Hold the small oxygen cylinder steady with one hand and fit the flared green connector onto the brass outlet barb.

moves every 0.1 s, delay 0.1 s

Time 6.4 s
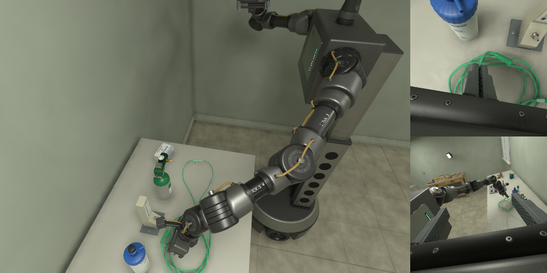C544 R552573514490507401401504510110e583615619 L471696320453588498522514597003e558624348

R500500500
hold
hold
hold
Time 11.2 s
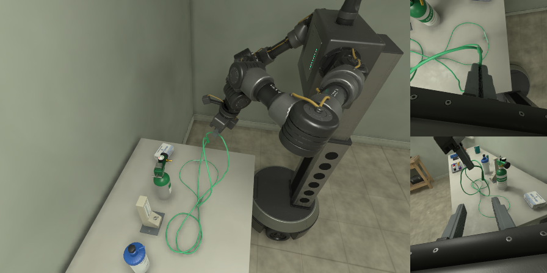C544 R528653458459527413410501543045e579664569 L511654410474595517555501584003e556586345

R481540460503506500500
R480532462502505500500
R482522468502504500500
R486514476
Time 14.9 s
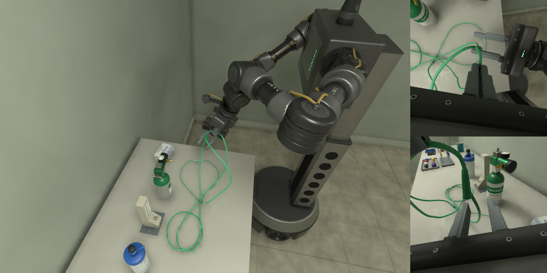C544 R498676413446524419416483551030e566649524 L511654411474595517555500584003e556585346

hold
R501500501500500500470
hold
R500500500
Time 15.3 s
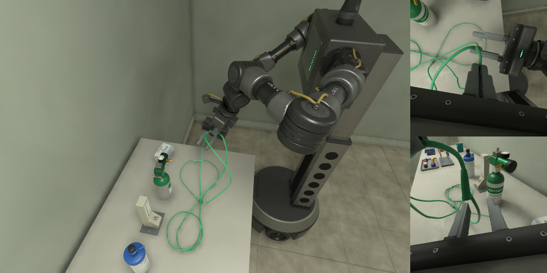C544 R498676413446524419416483551030e566649524 L511654411474595517555500584003e556585346

hold
hold
hold
hold
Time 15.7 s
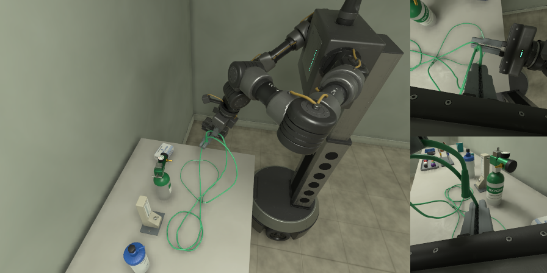C544 R498676413446524419416483551004e566649524 L511654411474595517555500584003e556585346

hold
hold
hold
hold
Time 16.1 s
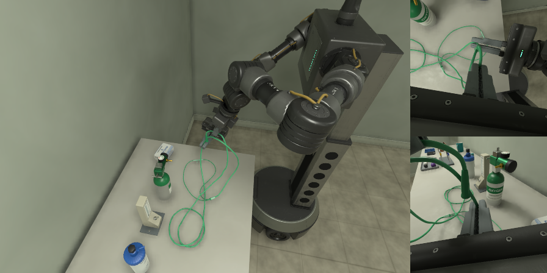C544 R498676413446524419416483551004e566649524 L511654411474595517555500584003e556585346

L501497501
L502495501
L502494501e501492501
L502494501e502490500
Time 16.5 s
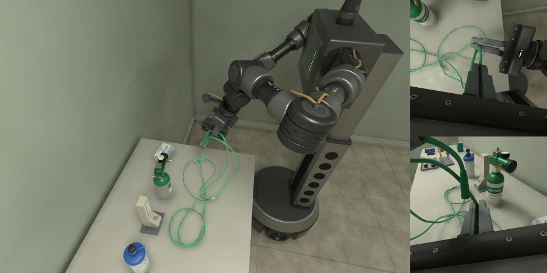C544 R498676413446524419416483551004e566649524 L511653411474595517555500584003e556584346

L502494501e502491500
L502494500e501495501
L501493500e501494501
L501492500e502491501
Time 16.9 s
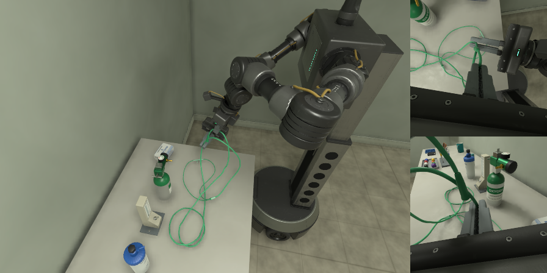C544 R498676413447524419416483551004e566649524 L512651411474595517555500584003e556581346

L502492501
L503492501
L502491501e503493499
L502490501e503492500
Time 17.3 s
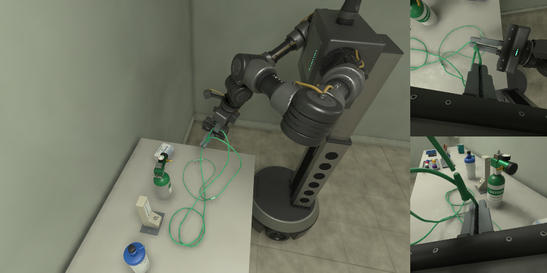C544 R498675412447523419415483551004e566649524 L512649411475595517555500584003e557579346

L502490501e503491501
L502490501e505491498
R500500500500500500500 L500500500500500500500e500501500
hold
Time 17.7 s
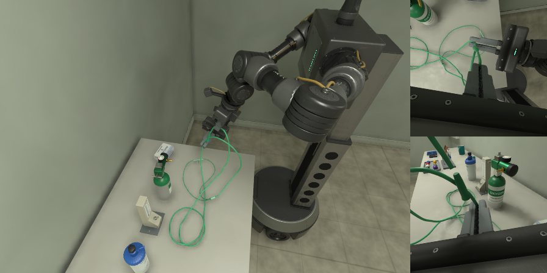C544 R498674412447522418415483550004e565649524 L512648411475595516555500584003e557577347

R499503501 L500499500
hold
hold
hold
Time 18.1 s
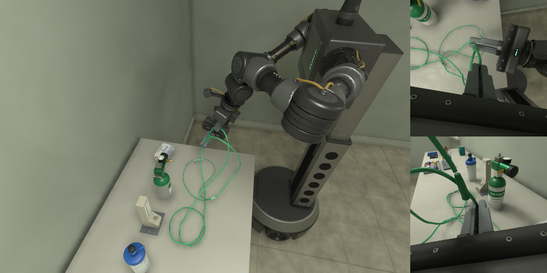C544 R498674412447522418415483550004e565649524 L512648411475595516555500584003e557577347

hold
hold
hold
hold
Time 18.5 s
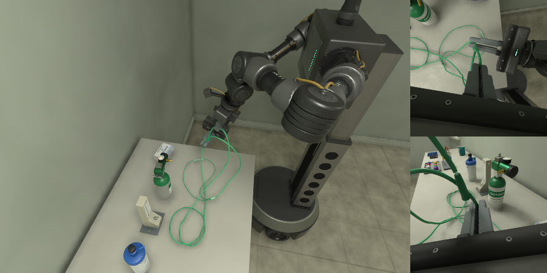C544 R498674412447522418415483550004e565649524 L512648411475595516555500584003e557577347

hold
hold
hold
hold
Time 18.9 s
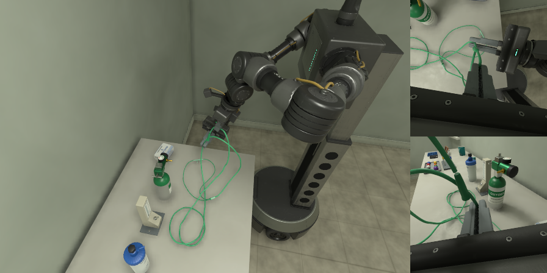C544 R498674412447522418415483550004e565649524 L512648411475595516555500584003e557577347

hold
hold
hold
hold
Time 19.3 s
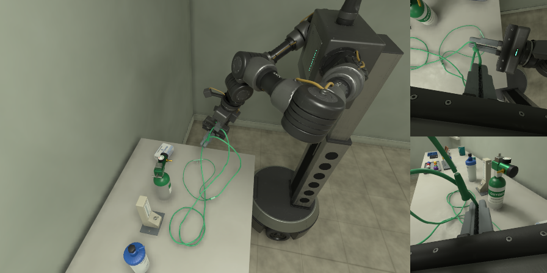C544 R498674412447522418415483550004e565649524 L512648411475595516555500584003e557577347

L500502500501501501500
R500503501501500500531 L500505500
hold
R500501500 L501501500
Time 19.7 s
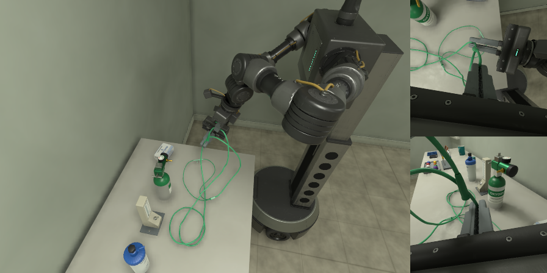C544 R498674412447522418415483550004e565649524 L512650411474595517555500583003e557579346

hold
hold
hold
R501499501499500499500
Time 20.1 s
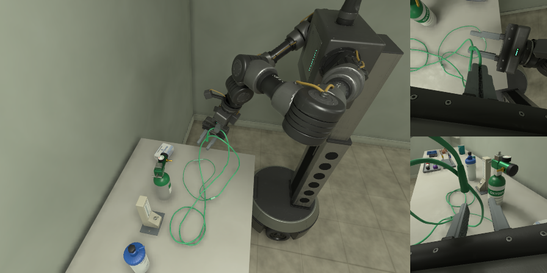C544 R498674412447523418415483550035e565649524 L512650411474595517555500583003e557579346

R504498506497501495500
R509496513494502491500
R513494520491504486500
R514492523488505481500
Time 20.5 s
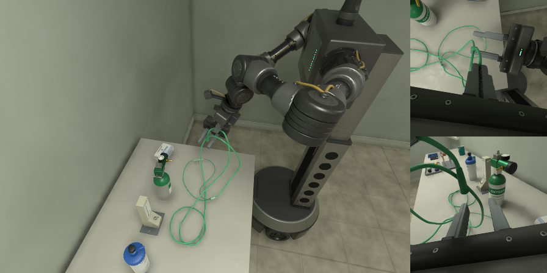C544 R501673416447523418415493553035e566653531 L512650411474595517555500583003e557579346

R514491522484506475500 L501499504
R513490520481507470500 L502498507
R511491516479508466500 L502498508
R507491512478509463500 L503498509
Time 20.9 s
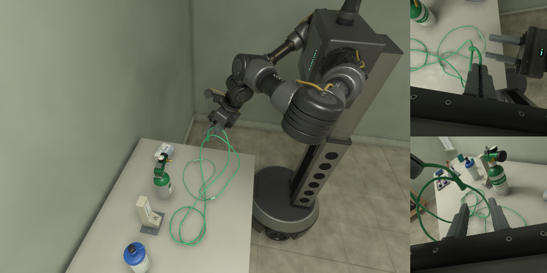C544 R506670425448523418427537557035e572661539 L513650413474595517555500583003e556578347

R505492508478509463500 L503498509
R504492506478509463500 L503498509
R503492506478509462500 L502497508
R503491506478509462500e516512486 L502497509e496490507
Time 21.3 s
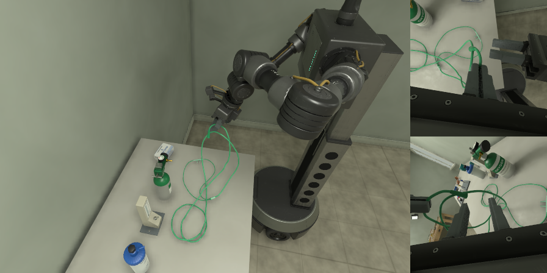C544 R508666428450524417467583544035e578667536 L514649417474595517555500583003e553577349

R503492507479509462500 L503497509e497488506
R504493507479509462500e508505492 L503498509e496489507
R504491506480509462500e502501499 L503498508
R503492506481510462500e499499500 L502498507
